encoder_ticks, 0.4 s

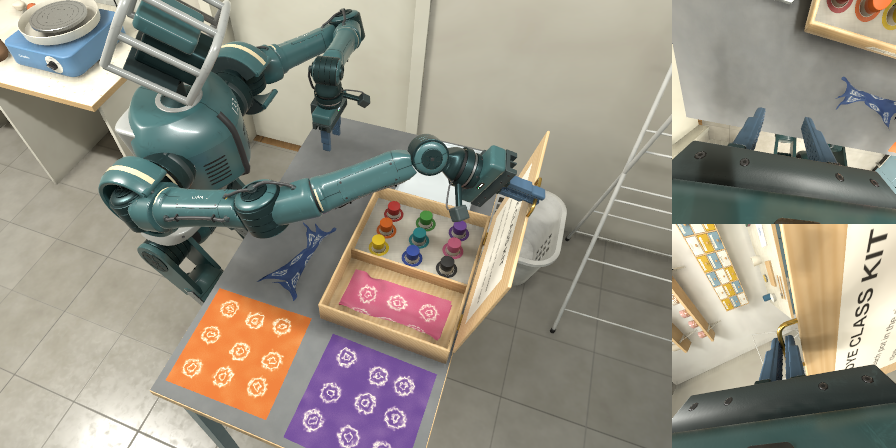R joints 108 1 -92 35 -112 42 -50, 783 -19 397, 91 20 -37, -38 0 -93, 6. L joints 92 59 -71 137 -73 104 -99, 291 202 184, -1 1 -100, 0 -100 -1, 52. Torso joints 350. Base. Camera 712 -679 1091, -27 55 -79, 92 38 -5
3273,2057,1007,2447,778,2523,1474,6,3092,2715,1246,3608,1217,3232,916,52,350,0,0,2048

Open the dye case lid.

3270,2050,1009,2432,782,2519,1464,7,3091,2715,1246,3609,1216,3231,916,52,351,0,0,2048
